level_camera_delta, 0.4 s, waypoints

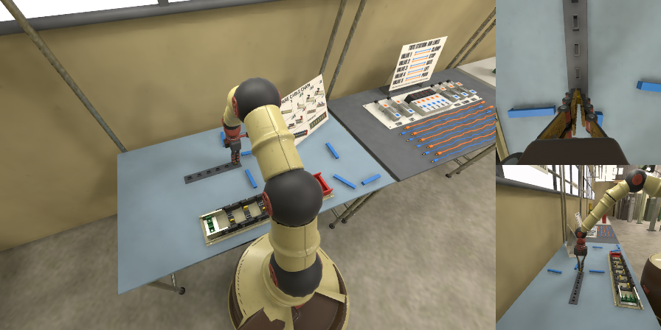R -69 860 663, 0 100 0, -37 0 93, 5. Base. Camera 1732, 0 81 59, 100 0 0

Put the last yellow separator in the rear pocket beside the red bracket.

R520430490499499500495 B500500500
